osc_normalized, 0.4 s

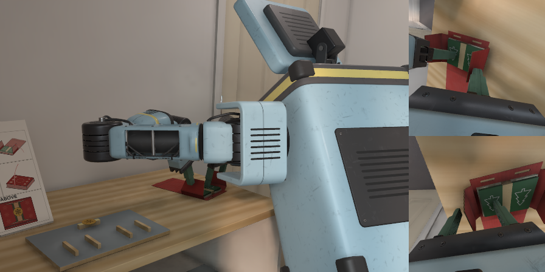R 561 114 27, 17 14 -98, -59 81 1, 73. L 487 230 58, 25 -33 -91, -54 74 -41, 0. Base. Camera -724 651 450, 92 -35 -18, -35 -94 4

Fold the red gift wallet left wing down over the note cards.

[0.000, 0.000, 0.000, 0.000, 0.000, 0.000, -0.32, 0.102, -0.139, -0.095, -0.111, -0.080, -0.002, 0.99, 0.000, 0.000, 0.000]
